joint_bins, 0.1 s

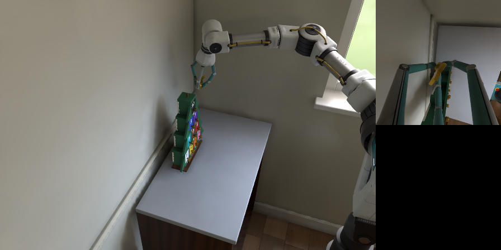R joints 113 46 -112 74 94 -78 -129, 737 -426 1059, 22 -10 -97, -88 40 -25, 17, tips 0 -13 199, 15 9 199, -13 8 199. Torso joints 362. Base. Camera 294 797 1912, 29 -71 -64, -93 -37 -1

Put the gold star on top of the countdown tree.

135 126 128 129 134 124 115 3 128 128 128 128 128 128 128 128 128 127 128 128 128
